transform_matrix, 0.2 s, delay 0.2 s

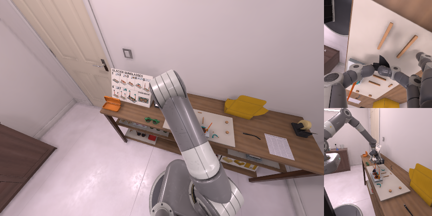R 547 208 95, -2 -36 -93, 93 34 -15, 6, tips 0 -20 159, 30 95 176, 0 9 160, -30 96 176. Base. Camera 11 179 869, 58 18 -80, 30 -96 0
matrix: -0.372 0.928 -0.020 0.547 0.870 0.340 -0.358 0.208 -0.325 -0.150 -0.934 0.095; gripper: 0.006; thumb: 0.000 -0.020 0.159; index: 0.030 0.095 0.176; middle: 0.000 0.009 0.160; ring: -0.030 0.096 0.176
base: 0.000 0.000 0.000

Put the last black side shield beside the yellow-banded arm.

matrix: -0.823 0.568 -0.014 0.538 0.476 0.676 -0.562 0.182 -0.310 -0.469 -0.827 0.128; gripper: 0.000; thumb: 0.000 -0.010 0.153; index: 0.030 0.094 0.177; middle: 0.000 -0.004 0.153; ring: -0.030 0.095 0.177
